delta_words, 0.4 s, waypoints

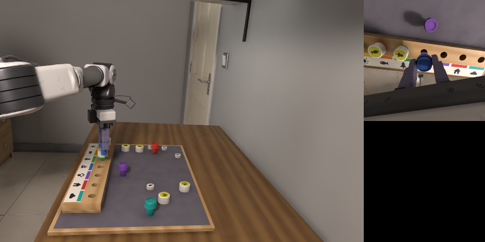R -222 338 825, 2 100 0, 49 -1 -87, 30. Base. Camera 459, 2 28 96, 100 -9 0

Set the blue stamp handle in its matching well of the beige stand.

R left 10 near 3 tipaway 0 close 30 B500500500
